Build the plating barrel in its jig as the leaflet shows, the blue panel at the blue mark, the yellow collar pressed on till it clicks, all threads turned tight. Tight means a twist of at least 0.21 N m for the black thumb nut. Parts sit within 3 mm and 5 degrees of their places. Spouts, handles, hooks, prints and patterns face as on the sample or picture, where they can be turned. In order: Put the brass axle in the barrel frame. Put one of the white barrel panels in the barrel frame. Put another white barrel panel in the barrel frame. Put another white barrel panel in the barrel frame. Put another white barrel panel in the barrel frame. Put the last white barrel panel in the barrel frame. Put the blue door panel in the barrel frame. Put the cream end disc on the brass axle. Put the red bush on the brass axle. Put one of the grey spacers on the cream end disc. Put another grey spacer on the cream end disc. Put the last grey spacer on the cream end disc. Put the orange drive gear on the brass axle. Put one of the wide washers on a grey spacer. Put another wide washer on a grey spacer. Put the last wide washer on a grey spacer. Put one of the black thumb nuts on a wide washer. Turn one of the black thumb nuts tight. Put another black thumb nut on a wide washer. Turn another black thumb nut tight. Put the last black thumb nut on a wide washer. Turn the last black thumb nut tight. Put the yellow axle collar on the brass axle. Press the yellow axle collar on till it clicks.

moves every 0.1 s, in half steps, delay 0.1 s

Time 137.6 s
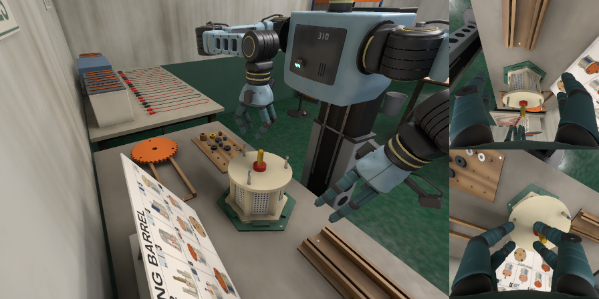C533 R517576402500600498579499438029t519477631i519522631m481523631r481477631e483525474 L559581338472591532424500435112t519566631i519434631m481434631r481566631e649519337

R466550632502532499500
R466550632502532499500
R466550632504534499500
R465550634504534499500
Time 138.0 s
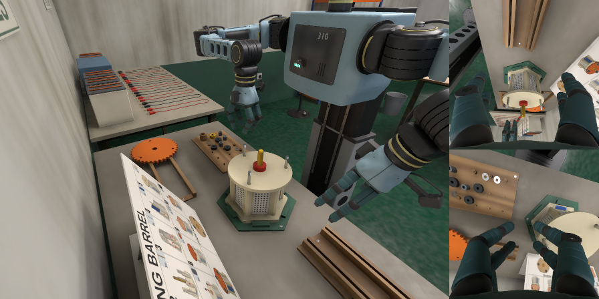C533 R510585425500600498565498424029t519477631i519522631m481523631r481477631e482529497 L559581338472591532424500435112t519566631i519434631m481434631r481566631e649519337

R465550634502536501500
R465552634502534501500
R466550632502534501500
R466550632502534499500
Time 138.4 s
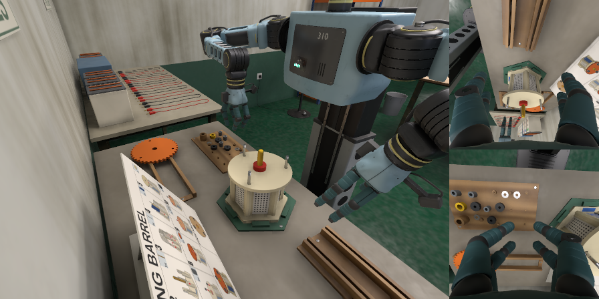C533 R505592444500600499550499414029t519477631i519522631m481523631r481477631e489531522 L559581338472591532424500435112t519566631i519434631m481434631r481566631e649519337

R466550630502532499500
R466550630502532501500
R466550630502530501500
R469552628502528501500
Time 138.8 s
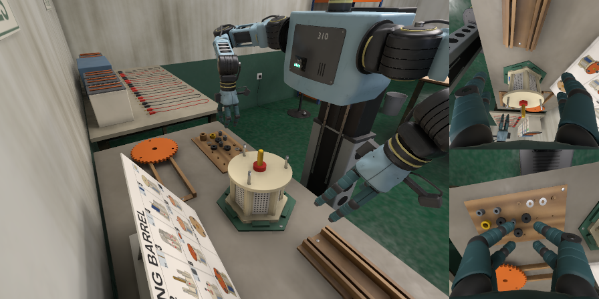C533 R499601466501600499533499406029t519477631i519522631m481523631r481477631e505528543 L559581339472591532424500435112t519566631i519434631m481434631r481566631e648519336

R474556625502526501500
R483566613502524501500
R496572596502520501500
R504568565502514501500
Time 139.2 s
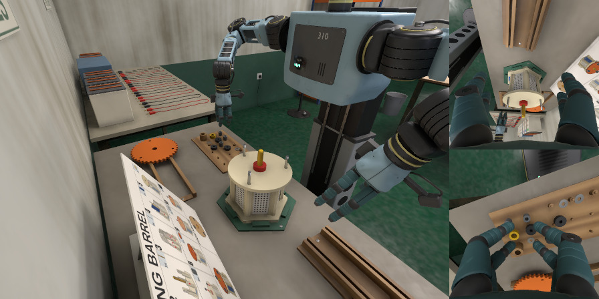C533 R495612488501600499518499402029t519477631i519522631m481523631r481477631e519524552 L559581339472591532424500435112t519566631i519434631m481434631r481566631e648519336

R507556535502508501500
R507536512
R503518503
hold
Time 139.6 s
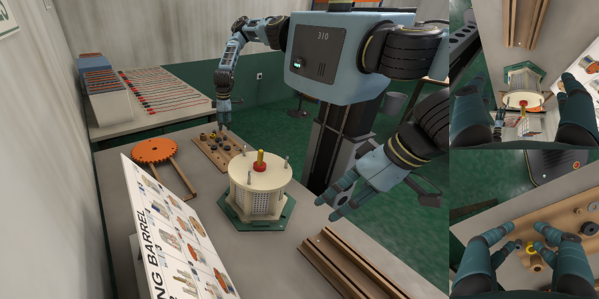C533 R496619492501600500514500401029t519477631i519522631m481523631r481477631e519524552 L559581339472591532424500435112t519566631i519434631m481434631r481566631e648519336

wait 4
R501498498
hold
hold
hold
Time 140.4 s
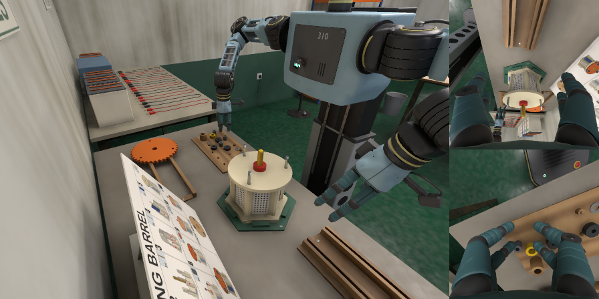C533 R496620492501600500514500401029t519477631i519522631m481523631r481477631e519524552 L559581339472591532424500435112t519566631i519434631m481434631r481566631e648519336

R495494505500482500500
R487490509500462500500
R477492517499440502500
R470498519499428502500
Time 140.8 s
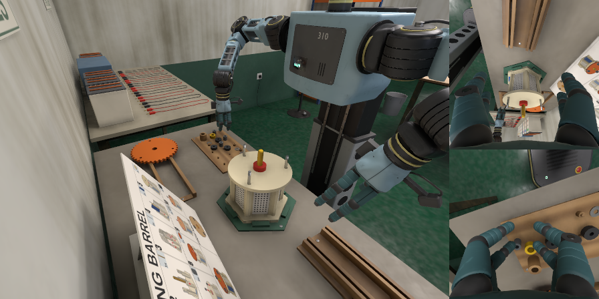C533 R494618493501600500531500405029t519477631i519522631m481523631r481477631e520524553 L559581339472591532424500435112t519566631i519434631m481434631r481566631e648519336

R467508523499420502500
R465516522500420500500
R470528519502428501500
R478536515501442502500
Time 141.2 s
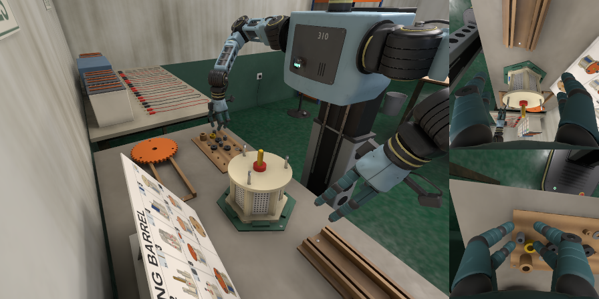C533 R489621496501600500569500427029t519477631i519522631m481523631r481477631e519524552 L559581339472591532424500435112t519566631i519434631m481434631r481566631e648519336

R487542509499462502500
R495540505
R500528500500494500500
R502514501
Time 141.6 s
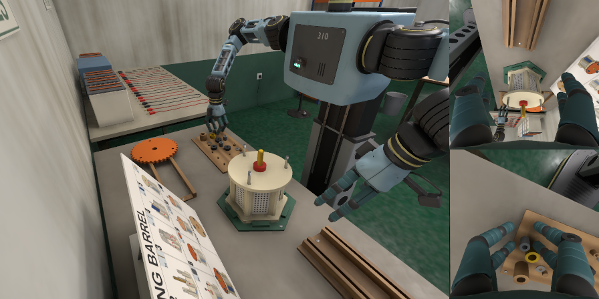C533 R487627497500600500580500440028t519477631i519522631m481522631r481477631e517526551 L559581339472591532424500435112t519566631i519434631m481434631r481566631e648519336

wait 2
Ri500502501
hold
Rt500510500i500491501m500491501
R499502502t500503499i500496499m500496499r500506498
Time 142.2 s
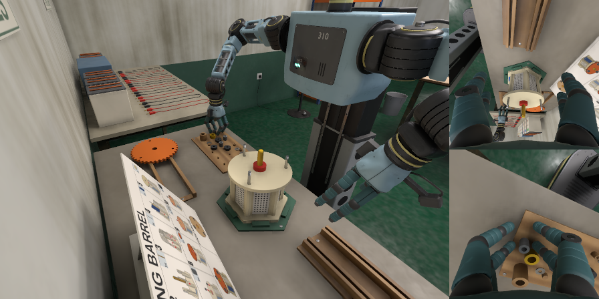C533 R487627497501600500580499440025t519479631i519521631m481521631r481477631e516526551 L560581339472591532424500435112t519566631i519434631m481434631r481566631e648519336

R499500502t500505498i500491497m500491497r500512497
R499502502499502502500t500503498i500492497m500492497r500513497
R499500502t500506499i500491498m500492498r500511498
Rt500505499i500493498m500492498r500509498
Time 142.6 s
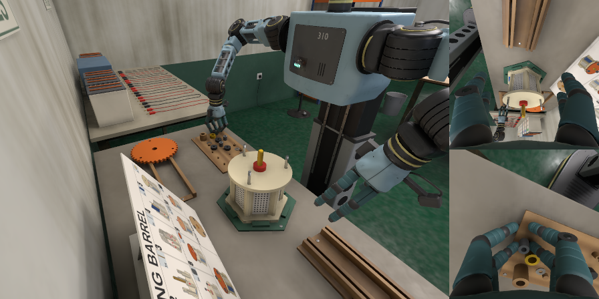C533 R487628497500600500579500439010t519486629i519512628m481515630r481485630e517526551 L559581339472591532424500435112t519566631i519434631m481434631r481566631e648519336

Rt500504499i500494498m500491497r500509497
Rt500503499i500495498m500489496r500510496
R500490500500498500500t500503499i500496499m500488496r500512496
R500474500t500503499i500496498m500487495r500513495
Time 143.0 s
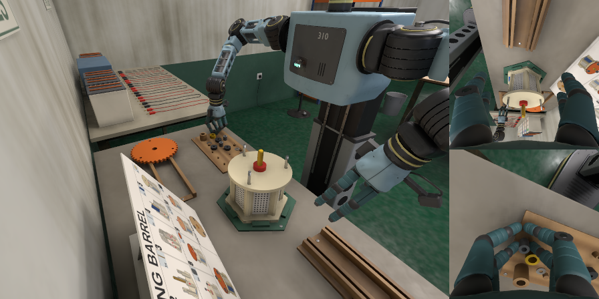C533 R487627498500600500579500439000t519490628i519505627m481514630r481486630e517526551 L559581339472591532424500435112t519566631i519434631m481434631r481566631e648519336

R499450487500496500500i500497499
R501430465500492500500
R510422437500486500500t500499501i500501501m500491497r500509497
R524426413500482500500t500494502i500509503m500499499r500501499
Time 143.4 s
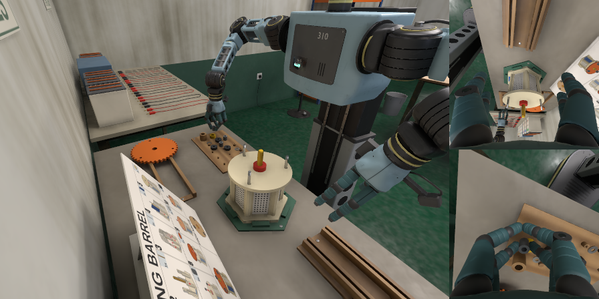C533 R487617493500600500582500442000t519491628i519505627m481514630r481486630e518524552 L559581339472591532424500435112t519566631i519434631m481434631r481566631e648519336

R541436397500478500500m500499500
R553446390500476500500t500499500i500502501m500493498r500507498
R561452386500476500500t500506498i500492497m500487495r500514495
R563454386500474500500i500490496m500486494
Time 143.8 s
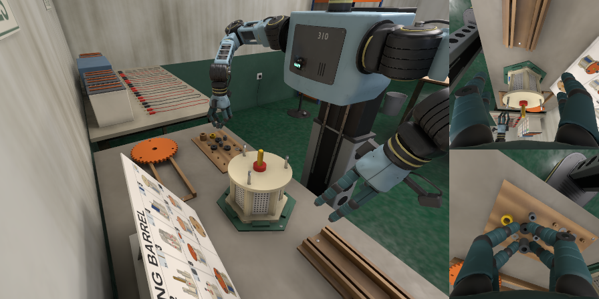C533 R496607473499600500589501455001t519490629i519507627m481514630r481486630e510529546 L559581339472591532424500435112t519566631i519434631m481434631r481566631e648519336

R563454386500472500500i500493497e416536416
R563454386500472500500m500487495
R563454386500470500500t500499501i500501501m500491497r500509497
R560456387498470499500t500494502i500509503m500499500r500501500
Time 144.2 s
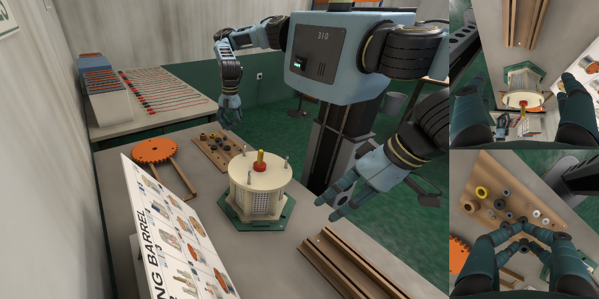C533 R505599453499600501596501470000t519490629i519505627m481514630r481486630e495535530 L559581339472591532424500435112t519566631i519434631m481434631r481566631e648519336

R562456388499470498500
R562454388499470498500t500499499i500502500m500493497r500507497e444516355
R564454388501468498500t500506497i500492496m500486494r500513494e455508346
R562454388500468500500r500514494e468500345
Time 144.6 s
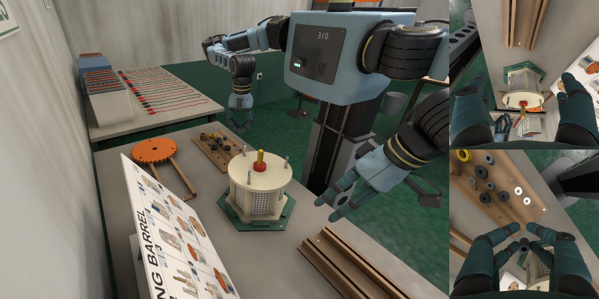C533 R515592434500600501599500488001t519490628i519507627m481514630r481486630e485539507 L559581338472591532424500435112t519566631i519434631m481434631r481566631e648519336

R563454386498470499500t500504499r500513495e484496345
R563454386498470499500i500497499
R564454388498472499500t500499501i500501501m500491497r500509497
R564454388498472499500t500494503i500509504m500499500r500501500
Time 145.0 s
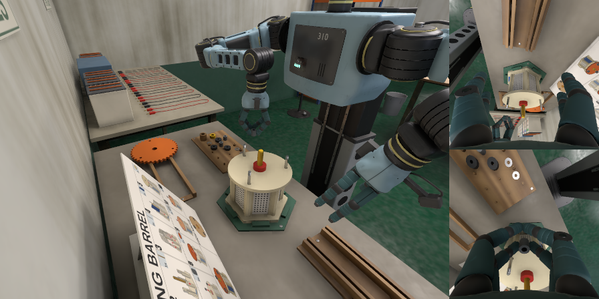C533 R525584415500600501600500505000t519491628i519506627m481514630r481486630e483537481 L559581338472591532424500435112t519566631i519434631m481434631r481566631e649519337

R562456388498474499500t500496502i500506503m500496499r500503499
R562458388498474499500t500501499i500499499m500490496r500510496
R559470391498476499500t500505497i500492496m500486494r500513494
R558488397496478499500
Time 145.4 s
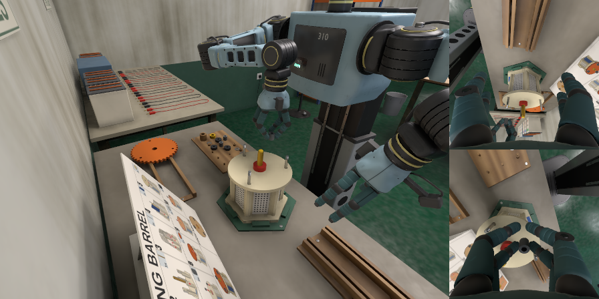C533 R534578398500600502598500518001t519490628i519507627m481514630r481486630e490534459 L559581338472591532424500435112t519566631i519434631m481434631r481566631e649519337

R546512417496482499500i500495498
R528530449496488499500
R510532478t500496502i500506503m500496499r500503499
R501522496t500494503i500509504m500499500r500501500
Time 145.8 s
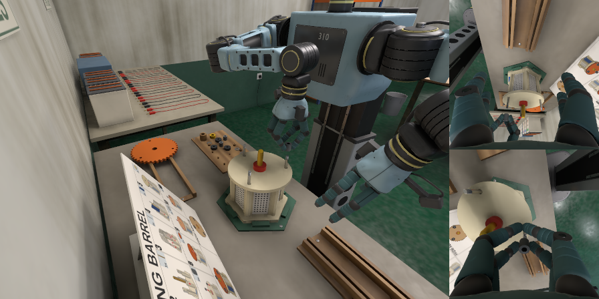C533 R540581387500600501597500526000t519490628i519505627m481514630r481486630e496534449 L560581338472591532424500435112t519566631i519434631m481434631r481566631e649519336

R499510502t500496502i500506503m500496499r500504499
Rt500502499i500497498m500490496r500510496
Rt500506497i500491495m500486494r500514494
Ri500491496
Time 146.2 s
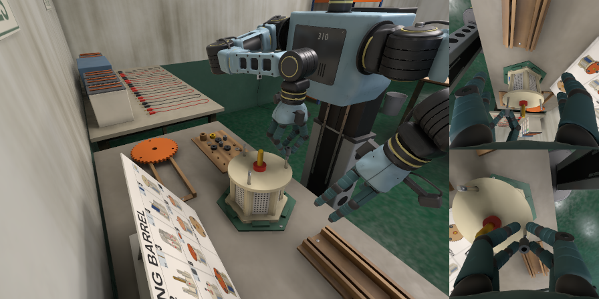C533 R540583387500600500597500526001t519489628i519507627m481514630r481486630e496534449 L559581338472591532424500435112t519566631i519434631m481434631r481566631e649519337

Rt500503499i500495498m500487495r500513495
hold
Rt500496502i500506503m500496499r500504499
Rt500494503i500509504m500499500r500501500
Rt500496502i500506503m500496499r500504499
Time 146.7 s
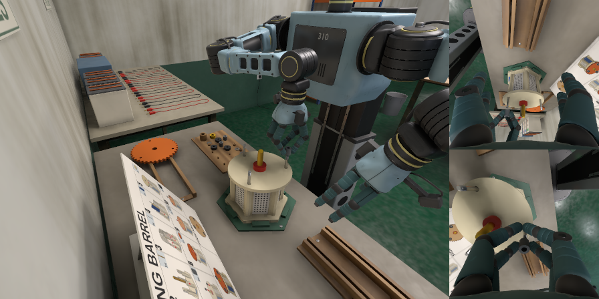C533 R540583387500600500597500526004t519488629i519508628m481515630r481485630e496534449 L559581338472591532424500435112t519566631i519434631m481434631r481566631e649519337

Rt500503499i500497499m500490496r500510496
Rt500507497i500491496m500486494r500514494
Rt500506497m500487494
R501500504r500513495
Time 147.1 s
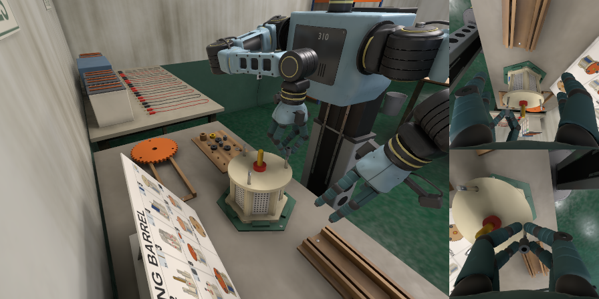C533 R540583387500600500597500526000t519491628i519505627m481514630r481486630e496534449 L559581338472591532424500435112t519566631i519434631m481434631r481566631e649519337

Rt500499500i500501500m500491496r500509496
Rt500493502i500509503m500499500r500501500
R501498504
Rt500499501i500501501m500493498r500507498
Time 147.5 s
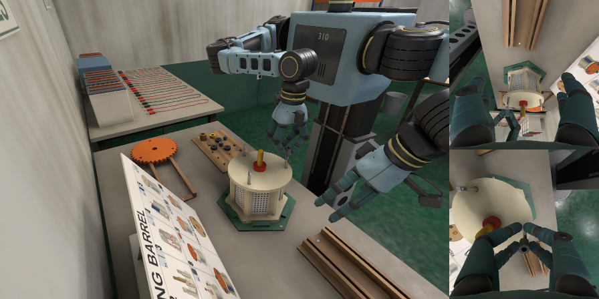C533 R540583387500600500597500526007t519486629i519510629m481515630r481485630e496534450 L559581338472591532424500435112t519566631i519434631m481434631r481566631e649519337

Rt500506498i500492496m500487494r500513494
Ri500490496r500514495
Ri500493497r500513495
Ri500497499
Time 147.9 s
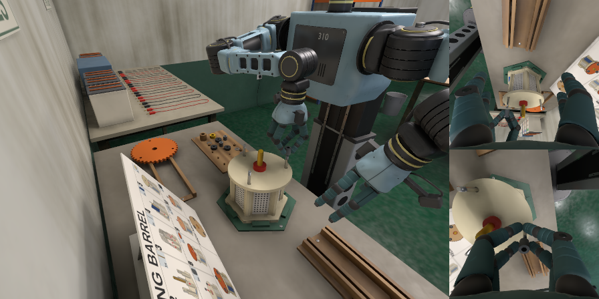C533 R540583387500600500597500526000t519491628i519504626m481514630r481486630e496534450 L559581338472591532424500435112t519566631i519434631m481434631r481566631e649519337

Rt500498501i500503501m500493497r500508497
Rt500494502i500509503m500499500r500501499
Ri500508503r500502499
Rt500501500i500500501m500492497r500508497
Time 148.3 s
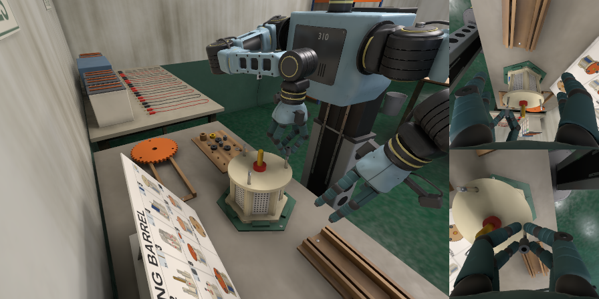C533 R540583387500600500597500526007t519486629i519510628m481515630r481485630e496534450 L559581338472591532424500435112t519566631i519434631m481434631r481566631e649519337

Rt500506498i500492497m500486495r500514495
Ri500491496
Rm500487495
hold
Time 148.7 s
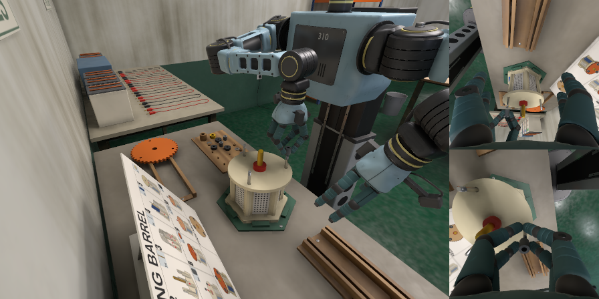C533 R540583387500600500597500526000t519491628i519505626m481514630r481486630e496534450 L559581338472591532424500435112t519566631i519434631m481434631r481566631e649519337

Rt500499501i500501501m500491497r500509497
Rt500494502i500509503m500499499r500501499
hold
Rt500499500i500502500m500493497r500507497
Rt500506498i500492497m500487495r500513495
Rm500487495r500513495
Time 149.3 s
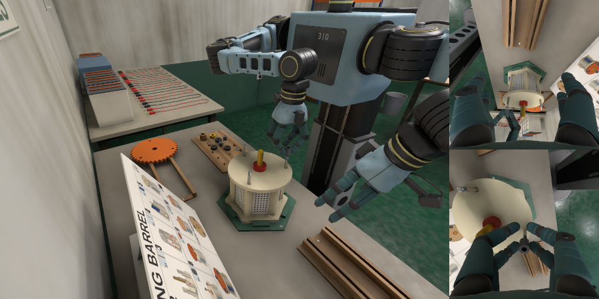C533 R540583387500600500597500526004t519488629i519509628m481514630r481486630e496534450 L559581338472591532424500435112t519566631i519434631m481434631r481566631e649519337

Rm500487495
hold
Rt500497501i500503501m500493498r500507498
Rt500494502i500509503m500499500r500501500
Ri500508503
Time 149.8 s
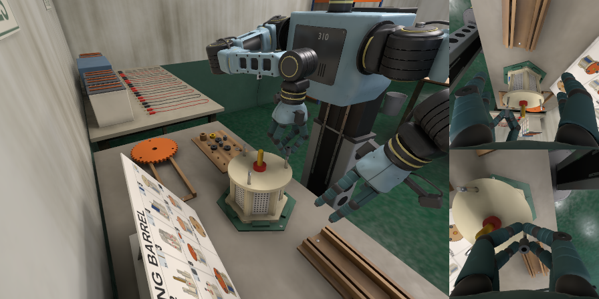C533 R540583387500600500597500526002t519489629i519507627m481515630r481485630e496534450 L559581338472591532424500435112t519566631i519434631m481434631r481566631e649519337

Rt500501500i500499500m500492497r500508497
Rt500506497i500491496m500486494r500514494
hold
Rt500506498i500492497m500485494r500515494
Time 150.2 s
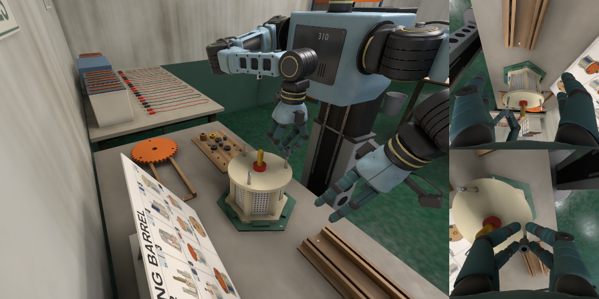C533 R540583387500600500597500526000t519491628i519505626m481514630r481486630e496534450 L559581338472591532424500435112t519566631i519434631m481434631r481566631e649519337

Rt500503500i500496499m500486495r500514495
Rt500496502i500506503m500496499r500504499
Ri500507503m500497500r500503500
R501502502r500503499
R501508502502498501500t500502499i500497499m500490496r500510496
